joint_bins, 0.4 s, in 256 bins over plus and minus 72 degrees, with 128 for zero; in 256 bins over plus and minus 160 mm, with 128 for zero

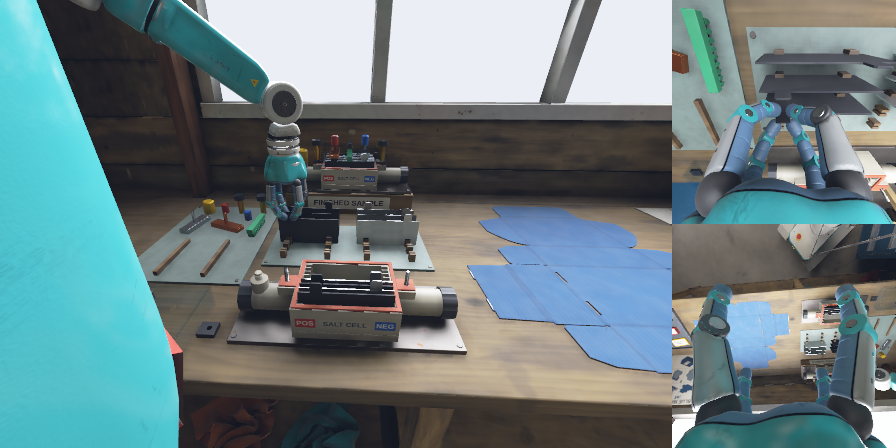R joints 112 17 -52 63 101 -116 -15, 418 29 480, 0 0 -100, 0 100 0, 126, tips 0 -73 123, 72 0 123, 0 72 123, -72 0 123. L joints 59 91 -91 95 -83 53 18, 371 548 74, 0 0 -100, 100 8 0, 13, tips 0 12 123, 14 0 123, 0 -14 123, -13 0 124. Torso joints 509. Base. Head 53 28. Camera 132 72 325, 54 70 -47, 79 -61 0

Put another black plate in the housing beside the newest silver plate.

128 128 128 128 128 128 128 255 128 128 128 128 128 128 128 128 128 128 128 128 128 128 128 128 128 128 128 0 128 124 128 124 128 128 128 131 128 132 128 128 128 128 128 128 128 128
